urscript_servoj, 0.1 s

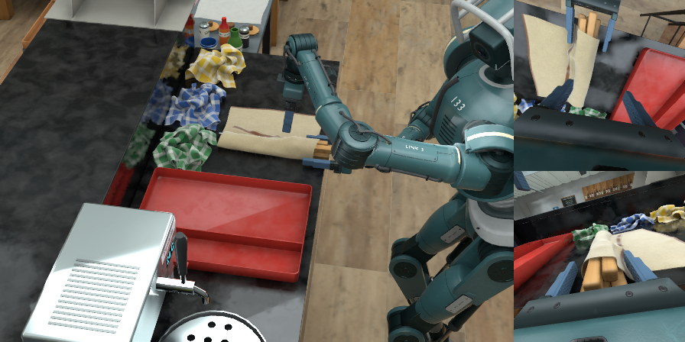R joints 14 16 -61 114 -62 -67 -108, 467 -30 17, 100 1 1, 1 -100 1, 85. L joints 101 11 -81 73 92 -101 63, 520 16 163, 10 1 -99, 0 100 1, 90. Torso joints 414. Base. Camera 372 1545 1359, 11 -73 -67, -99 -16 1
servoj([0.2502, 0.2775, -1.0621, 1.9975, -1.0817, -1.1680, -1.8923]) # right
rq_move(59) # right
servoj([1.7578, 0.1890, -1.4187, 1.2739, 1.6014, -1.7618, 1.0957]) # left
rq_move(46) # left
set_torso([0.414])
set_base([0.000, 0.000, 0.0000])

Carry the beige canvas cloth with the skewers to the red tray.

servoj([0.2601, 0.2957, -1.0719, 2.0037, -1.0734, -1.1773, -1.8802]) # right
rq_move(71) # right
servoj([1.7580, 0.1887, -1.4191, 1.2729, 1.6012, -1.7623, 1.0949]) # left
set_base([0.000, 0.000, -0.0001])
